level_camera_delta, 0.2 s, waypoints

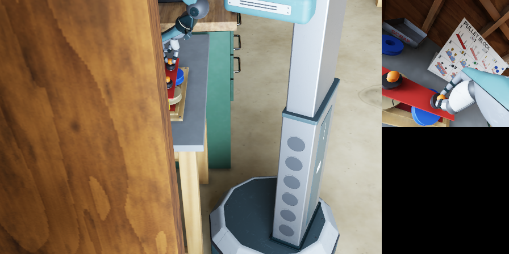R -127 877 1469, 0 100 0, -94 0 33, 4, tips 16 32 125, 16 59 126, 7 44 69. Base. Camera 1847, -4 63 77, 100 6 0

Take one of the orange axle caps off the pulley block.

R500493500500500500496t501520493i503480492m500500498
